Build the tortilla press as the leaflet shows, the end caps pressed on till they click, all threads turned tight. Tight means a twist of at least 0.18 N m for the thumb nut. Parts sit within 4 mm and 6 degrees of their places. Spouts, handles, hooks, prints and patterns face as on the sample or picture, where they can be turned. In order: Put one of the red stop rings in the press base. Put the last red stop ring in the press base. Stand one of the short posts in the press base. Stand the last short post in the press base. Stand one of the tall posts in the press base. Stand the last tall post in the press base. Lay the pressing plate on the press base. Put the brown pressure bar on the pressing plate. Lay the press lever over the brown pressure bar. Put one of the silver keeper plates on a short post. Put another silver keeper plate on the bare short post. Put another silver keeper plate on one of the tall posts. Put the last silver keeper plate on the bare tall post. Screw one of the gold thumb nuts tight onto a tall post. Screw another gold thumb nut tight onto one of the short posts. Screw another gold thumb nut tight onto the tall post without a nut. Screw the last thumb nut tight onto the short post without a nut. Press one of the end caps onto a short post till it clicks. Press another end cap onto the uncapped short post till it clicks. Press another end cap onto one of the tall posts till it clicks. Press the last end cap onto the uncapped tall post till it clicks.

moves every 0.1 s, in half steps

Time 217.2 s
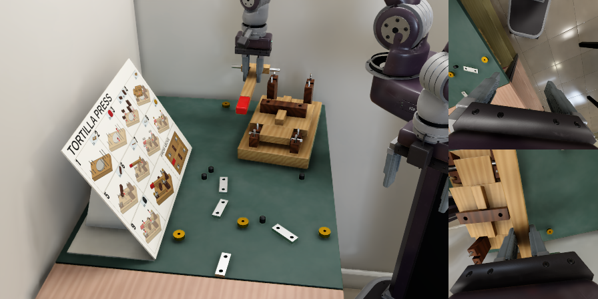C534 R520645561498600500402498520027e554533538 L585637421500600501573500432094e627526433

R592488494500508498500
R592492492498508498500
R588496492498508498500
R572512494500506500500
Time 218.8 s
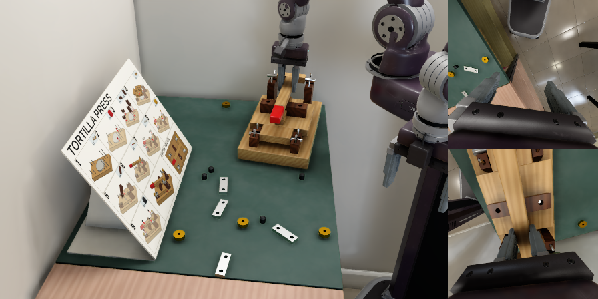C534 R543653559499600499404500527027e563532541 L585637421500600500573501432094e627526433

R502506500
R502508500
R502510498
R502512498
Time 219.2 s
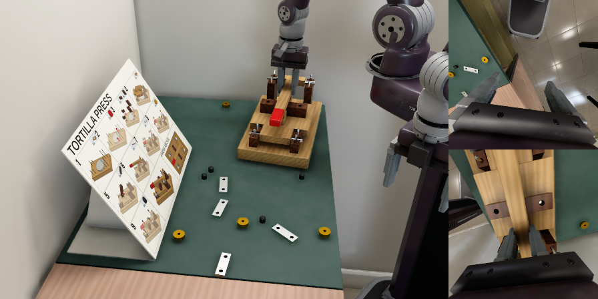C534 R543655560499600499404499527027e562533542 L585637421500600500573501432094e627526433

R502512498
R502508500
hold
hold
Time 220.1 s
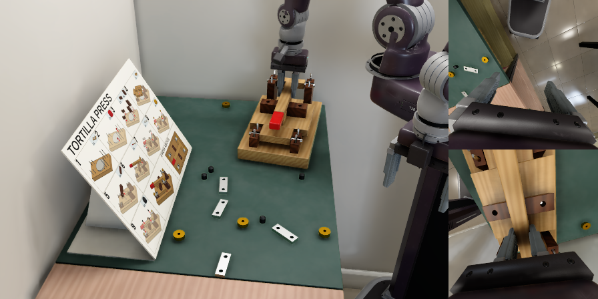C534 R543657559499600499404499527027e561535543 L585637421500600500573501432094e627526433

hold
hold
hold
R502500500500500500510
R502500500500500500507
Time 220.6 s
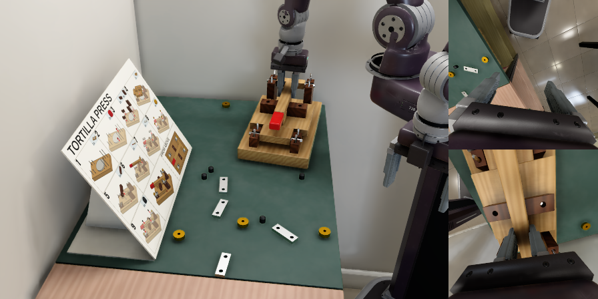C534 R543657559499600499404499527027e561535543 L585637421500600500573501432094e627526433

hold
hold
hold
hold
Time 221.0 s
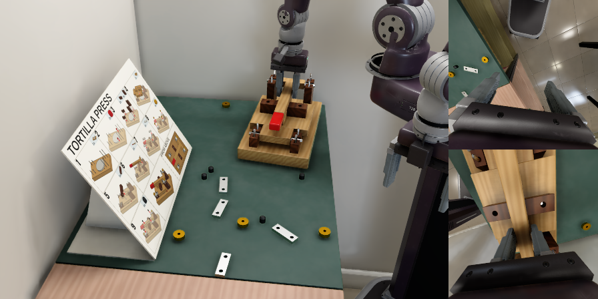C534 R543657559499600499404499527034e561535543 L585637421500600500573501432094e627526433

R502484498
R499468496
R492448483
R483442464500496500500
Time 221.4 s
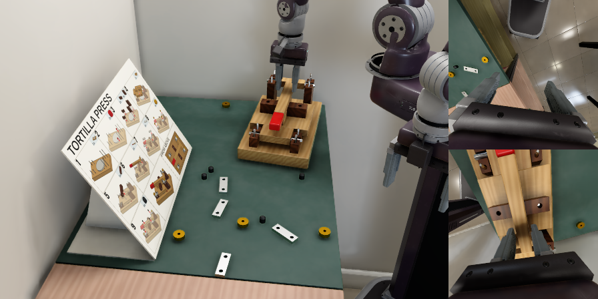C534 R542650557499600500404499527034e563531540 L585637421500600500573500432094e627526433

R467458438500494500500
R456484415500492500500
R449502404498492500500
R446506402498492500500
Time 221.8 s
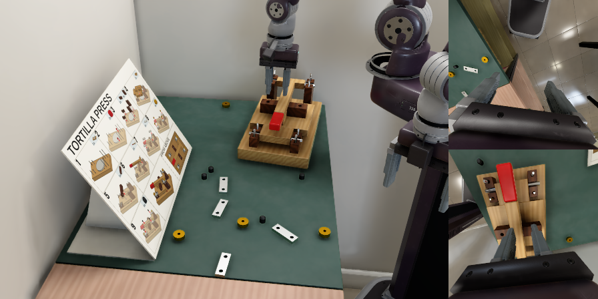C534 R532647540499600500402499521034e561527528 L585637421500600500573500432094e627526433

R446508400498492500500
R448512402498492500500
R448518402498492500500
R449522404498492502500
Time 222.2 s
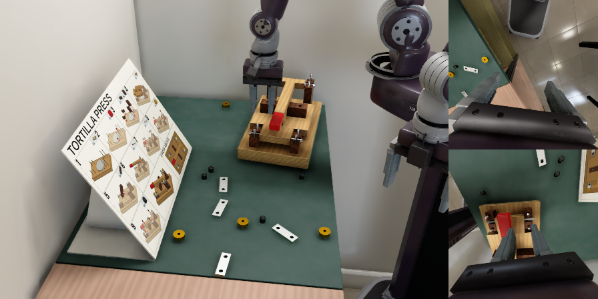C534 R521650520500600500401500516034e552530517 L585637421500600500573501432094e627526433

R447530406498492502500
R450538410498492502500
R451546410498492500500
R454552411498492500500
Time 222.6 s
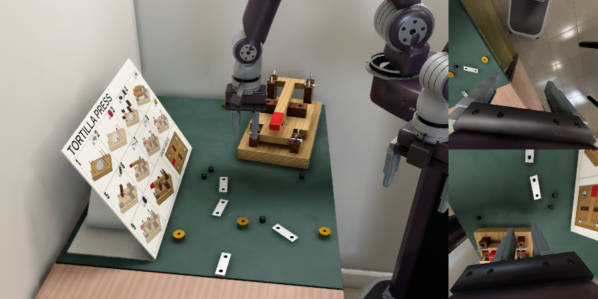C534 R510658502500600500400500510034e543538506 L585637421500600500573501432094e627526433

R456554413498492502500
R456554415498492502500
R457552417498494502500
R462548426498494502500
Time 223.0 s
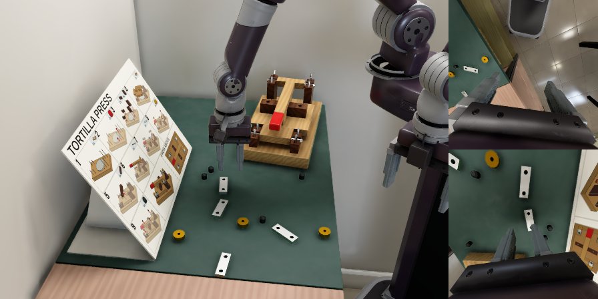C534 R500670485500600500400500505034e534550494 L585637421500600500573501432094e627526433

R472534445
R483522464498496502500
R492510483
R499502494
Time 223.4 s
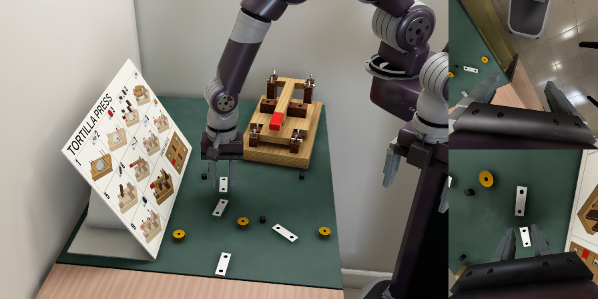C534 R497674478500600500400500502034e532557489 L585637421500600501573501432094e628526433

hold
hold
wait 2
R502496502
hold
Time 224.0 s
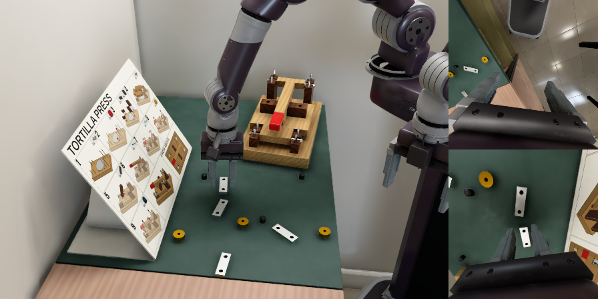C534 R497674478499600499400499502034e532557489 L585637421500600501573501432094e627526433

hold
hold
R504506499
R504516501
R504528501
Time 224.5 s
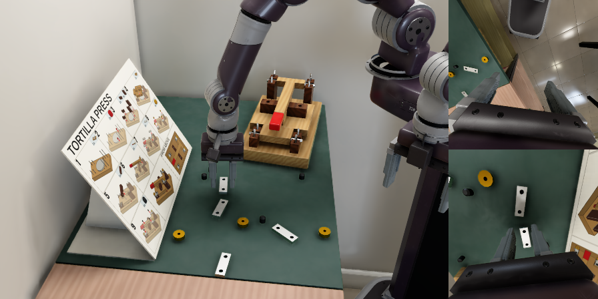C534 R497675478499600499400499502034e531558489 L585637421500600501573501432094e627526433

R502534502
R502532502
R502522500
R504510499
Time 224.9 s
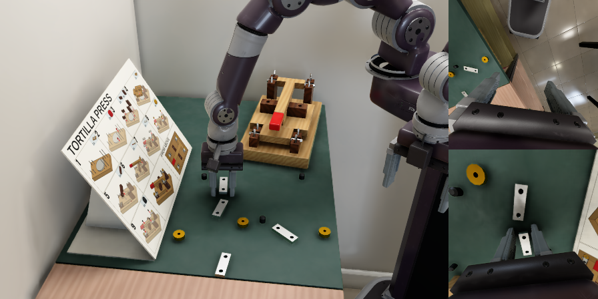C534 R497682479499600499400499502034e529564488 L585637421500600501573501432094e627526433

R504502499
hold
hold
R502498500500500500466
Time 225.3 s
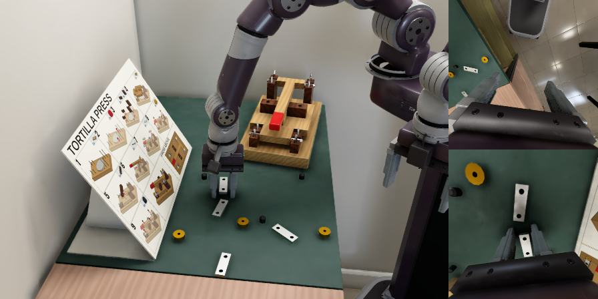C534 R497683479499600499400499502034e529564488 L585637421500600501573501432094e628526433

hold
hold
hold
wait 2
R502484502
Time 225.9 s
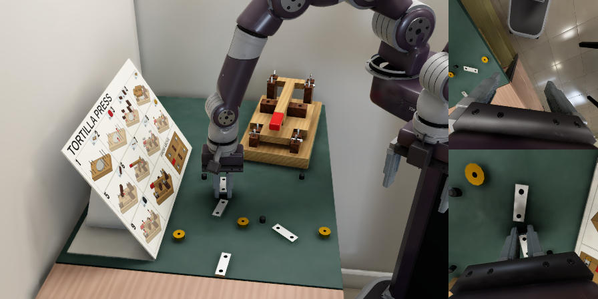C534 R497683479499600499400499502019e529564488 L585637421500600501573501432094e627526433

R504466503500502500500
R510442515500504500500
R520424530500506500500
R529418549500510500500
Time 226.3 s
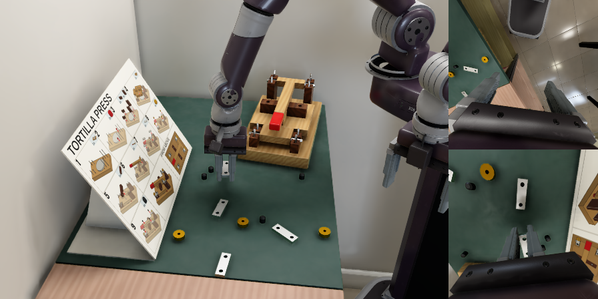C534 R499670483498600499400499506019e533555491 L585637421500600501573501432094e627526433

R537422564502512500500
R540426573502514498500
R542432575502514498500
R542450573500514498500
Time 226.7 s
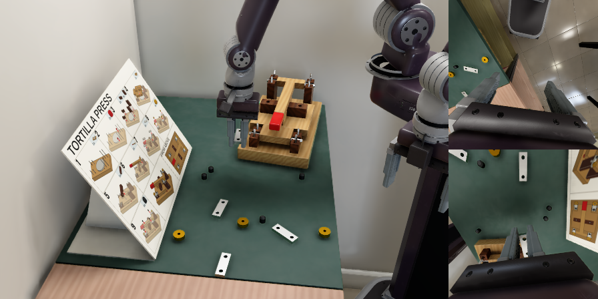C534 R507656497498600499401499515019e541540501 L585637421500600501573501432094e627526433

R542474573500514498500
R543500577502514500500
R540518575502514500500
R532520558502512500500
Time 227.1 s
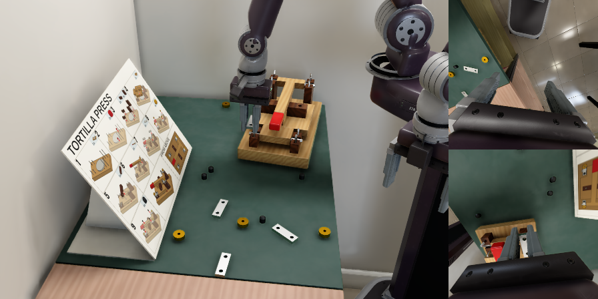C534 R515657513499600499403499525019e545536510 L585637421500600501573501432094e627526433

R523514537502508500500
R513506518
hold
R504498499500500500500
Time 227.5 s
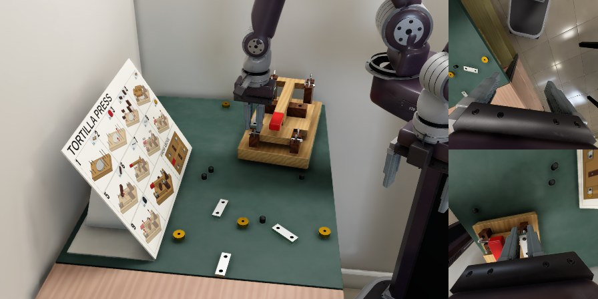C534 R517658516499600500404499527019e545537513 L585637421500600501573501432094e627526433

R502498500
hold
hold
R502502502
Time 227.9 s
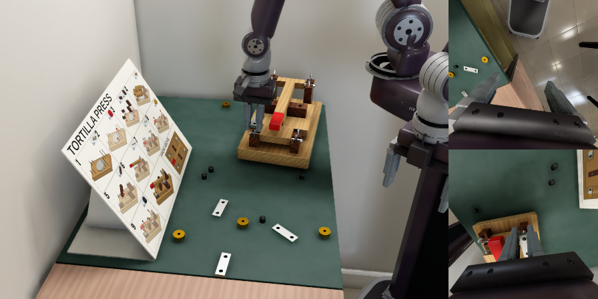C534 R517658516499600500404499527019e544537514 L585637421500600501573501432094e627526433

R502506502
R502508500
R502506500
R502508500
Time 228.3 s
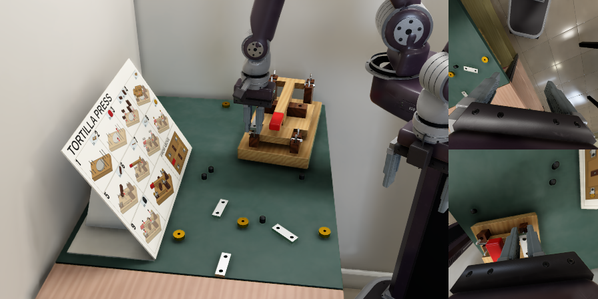C534 R517660516499600500404499527019e543539514 L585637421500600501573501432094e627526433

R502510500
R504512499
R504512499
R502512502
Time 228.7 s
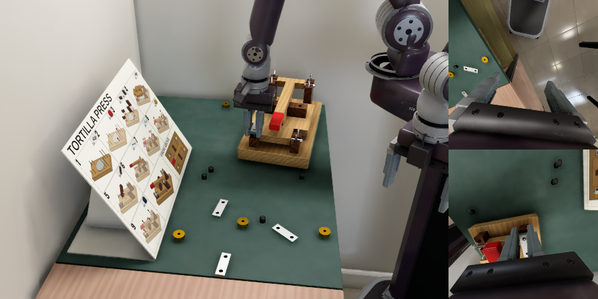C534 R517663516499600500404499527019e542541514 L585637421500600501573501432094e627526433

R502512502
R504512499
R504510499
R502506500
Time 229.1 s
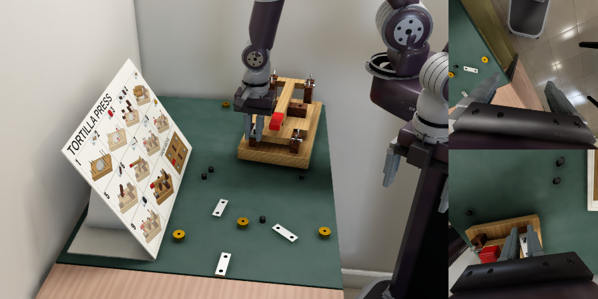C534 R517666516499600500404499527019e540543514 L585637421500600501573501432094e627526433

hold
hold
R502500500500500500510
R502500500500500500507
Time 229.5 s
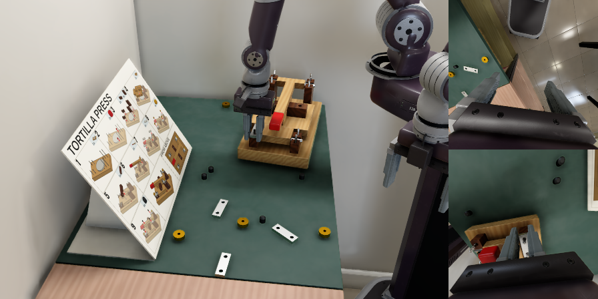C534 R517666516499600500404499527029e540543514 L585637421500600501573501432094e627526433

hold
hold
hold
hold
R502480500
